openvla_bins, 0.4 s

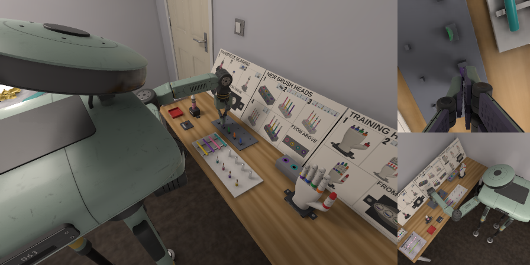R 131 -69 1061, 7 74 67, -98 18 -10, 1. Base. Camera 723, -7 -74 -67

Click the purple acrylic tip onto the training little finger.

137 112 83 128 128 128 0 128 128 128
